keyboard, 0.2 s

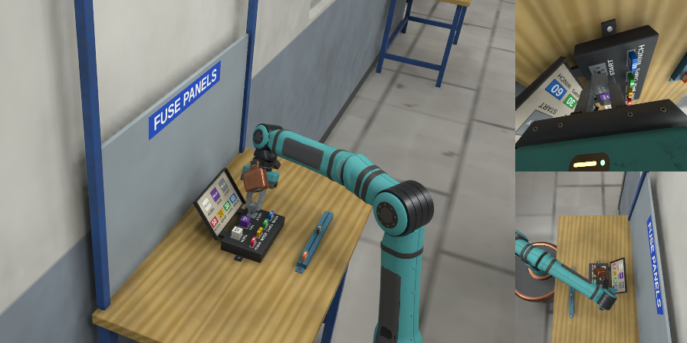R 90 1173 1595, -14 92 -36, 92 -1 -38, 25. Camera 2108, 5 55 84, 100 -9 0

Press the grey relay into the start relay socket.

> a1 f5 i1 x25
